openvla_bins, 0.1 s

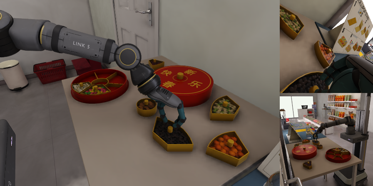R 89 80 491, 10 85 52, 87 18 -45, 19, tips 13 24 104, 18 55 105, 3 55 105. Base. Camera 1254, -5 -84 -54

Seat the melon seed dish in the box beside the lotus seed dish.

128 132 130 128 128 128 58 128 129 128 128 128 128 128 128 128 128 128 128
